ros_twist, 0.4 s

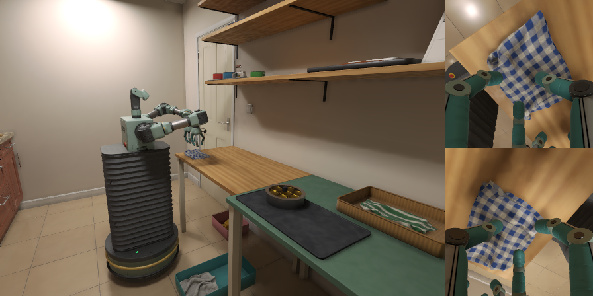R 493 12 120, 10 0 -100, -100 0 -10, 50, tips 0 -33 147, 29 16 146, -29 17 146. L 494 165 121, 11 0 -99, 99 0 11, 51, tips 0 33 147, 29 -17 147, -29 -17 146. Base. Camera -273 -1695 546, 49 84 -24, 86 -51 1

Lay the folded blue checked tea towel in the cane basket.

right_twist: {linear: {x: -0.052, y: 0.031, z: -0.083}, angular: {x: -0.01, y: 0.15, z: -0.02}}
right_gripper: {position: 0.050}
right_thumb: {thumb_x: 0.000, thumb_y: 0.000, thumb_z: 0.000}
right_index: {index_x: 0.000, index_y: 0.000, index_z: 0.000}
right_middle: {middle_x: 0.000, middle_y: 0.000, middle_z: 0.000}
left_twist: {linear: {x: -0.050, y: 0.029, z: -0.084}, angular: {x: -0.01, y: 0.15, z: -0.01}}
left_gripper: {position: 0.050}
left_thumb: {thumb_x: 0.000, thumb_y: 0.000, thumb_z: 0.000}
left_index: {index_x: 0.000, index_y: 0.000, index_z: 0.000}
left_middle: {middle_x: 0.000, middle_y: 0.000, middle_z: 0.000}
cmd_vel: {linear: {x: 0.000, y: 0.000}, angular: {z: 0.000}}
